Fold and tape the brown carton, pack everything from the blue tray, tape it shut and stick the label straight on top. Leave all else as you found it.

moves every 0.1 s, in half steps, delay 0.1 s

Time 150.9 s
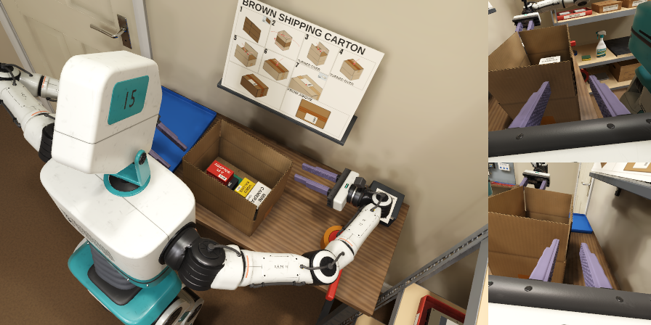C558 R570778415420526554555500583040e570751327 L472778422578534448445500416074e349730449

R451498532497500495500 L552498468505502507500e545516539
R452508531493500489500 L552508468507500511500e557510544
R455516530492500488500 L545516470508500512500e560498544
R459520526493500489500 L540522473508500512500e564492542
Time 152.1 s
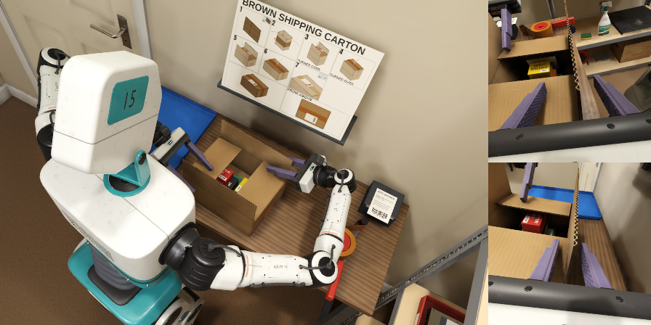C558 R549790429427548549555500583040e570753327 L493790408570555454445501416090e380731468

L499516502
L497508500500500503500
R503506500 L497506500
hold
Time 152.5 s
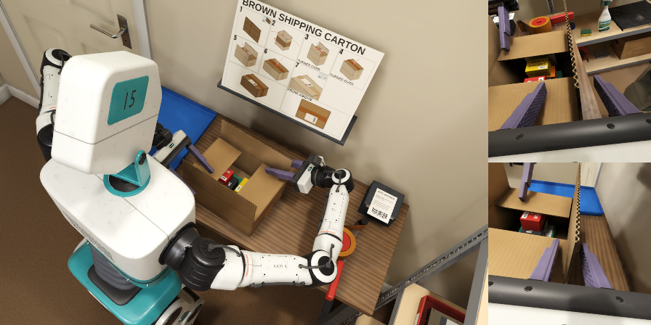C558 R549792429427549548555500583040e569753327 L493793408569557455445501417090e382732469

R501506498498500499460
hold
R503504500
hold
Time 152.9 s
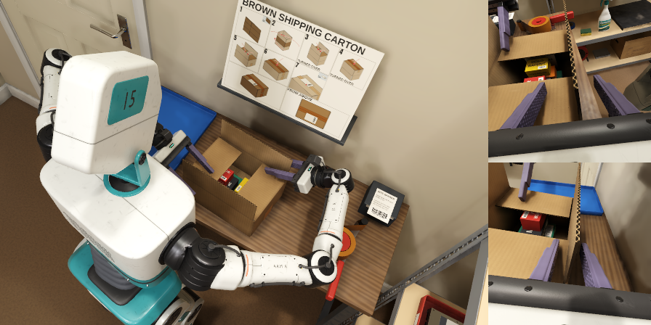C558 R549792429428550548555501583040e569753327 L493793408569557455445501417090e382732469

hold
hold
R503504500501500498500
R503504500512500492500
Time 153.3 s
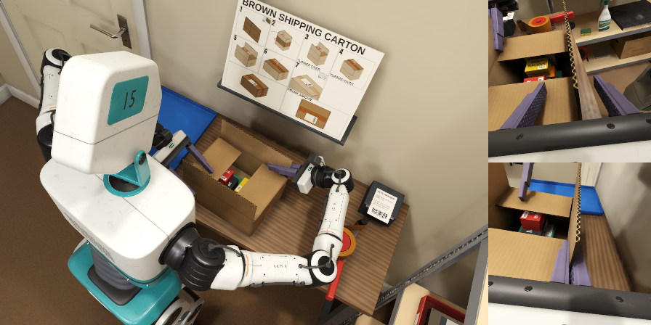C558 R549792429428550548555500583003e569753327 L493793408569557455445501417090e382732469

R501504498524500483500
R501504498536500475500e502504447
R501506498545500470500
R503506500553502466500
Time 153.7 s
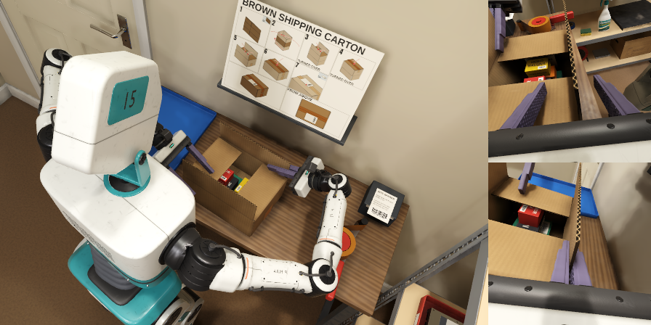C558 R549792428433549555554481582004e570754320 L493793408569557455445501417090e382732469

R502506501559502463500 L499500502
R502506501560502461500 L502472501
R503506503556502463500 L506444499
R505506504546504468500 L523440485499494504500e522484508
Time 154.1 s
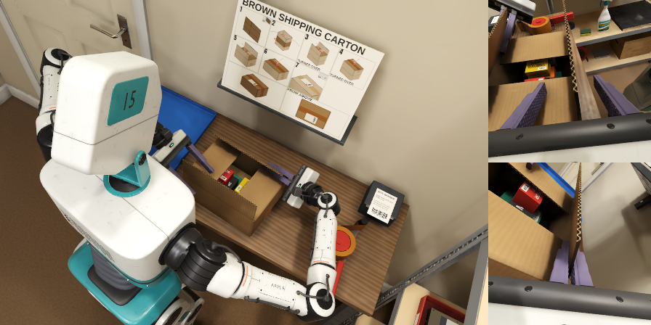C558 R548792427444538573543438565005e566758306 L493790408569557455445501417090e381730469

R505506504537504473500 L543444473501486506500e557502513
R506506505529504480500 L559454468502480504500e583512516
R506506505520504485500 L568462470502474504500
R506506508512504492500 L576474479500472503500
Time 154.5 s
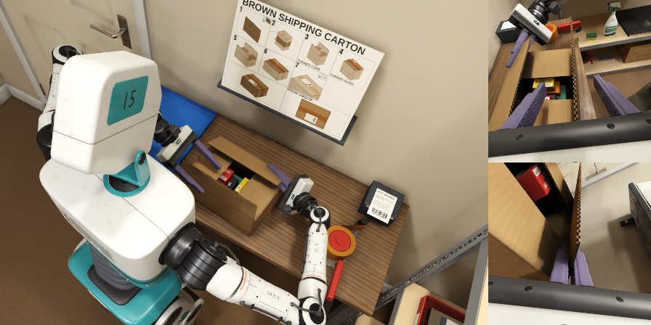C558 R548793427450527582530416545005e562764300 L502778402571560462452500412090e393729471

L582486492500470503500
L582496507499472502500
R508506506 L580502522500476500500e575512487
L573510531500480500500e557506487
